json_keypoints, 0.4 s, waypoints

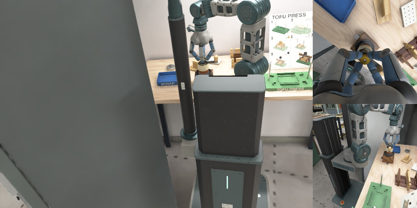R 375 151 175, 0 0 -100, 4 -100 0, 26, tips 0 -23 158, 23 0 158, 0 23 158, -23 0 158. Base. Camera -867 -30 891, 73 29 -62, 24 -96 -17
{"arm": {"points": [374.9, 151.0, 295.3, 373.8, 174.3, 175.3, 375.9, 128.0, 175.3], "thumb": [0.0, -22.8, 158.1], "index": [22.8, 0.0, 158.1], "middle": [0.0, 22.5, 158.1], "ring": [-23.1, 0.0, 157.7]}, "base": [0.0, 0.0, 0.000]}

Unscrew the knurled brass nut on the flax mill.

{"arm": {"points": [374.9, 151.2, 295.2, 363.9, 159.9, 175.3, 385.9, 142.5, 175.2], "thumb": [0.0, -1.3, 146.4], "index": [-7.7, 0.0, 139.7], "middle": [0.0, -6.9, 139.4], "ring": [6.5, 0.0, 140.1]}}
